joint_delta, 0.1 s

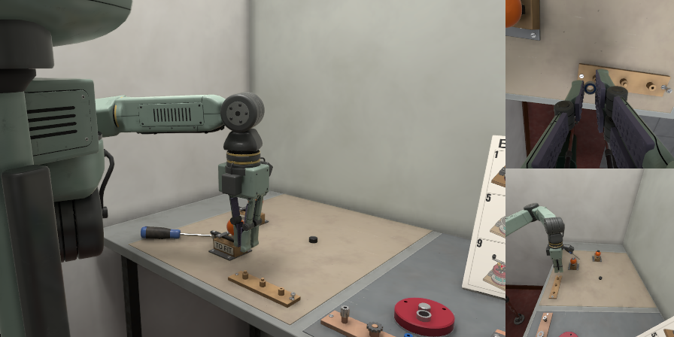R joints -58 102 77 128 73 93 -69, 584 -54 84, 0 0 -100, -7 -100 0, 13. Torso joints 586. Camera -93 -492 409, 83 51 -22, 52 -85 0

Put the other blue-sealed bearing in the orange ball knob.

R484507484441489526567496
